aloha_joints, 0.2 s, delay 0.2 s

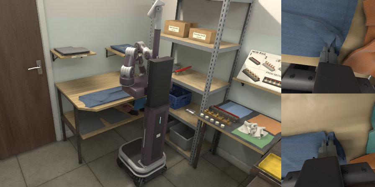R joints -5 65 -7 105 0 17 5, 467 -152 818, 0 0 -100, 1 -100 0, 4. L joints -59 27 84 28 0 40 59, 277 -166 817, 1 -1 -100, 1 -100 1, 4. Torso joints 745. Base. Camera -1263 1121 1744, 70 -57 -43, -61 -79 6
[-1.023, 0.472, 1.458, 0.494, -0.005, 0.706, 1.035, 0.04, -0.093, 1.139, -0.131, 1.841, -0.003, 0.291, 0.082, 0.04, 0.745, 0.000, 0.000, 0.000]

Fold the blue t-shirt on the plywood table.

[-1.009, 0.275, 1.445, 0.701, -0.010, 0.713, 1.024, 0.06, -0.124, 1.022, -0.131, 1.890, 0.010, 0.364, 0.102, 0.00, 0.745, 0.000, 0.000, 0.000]
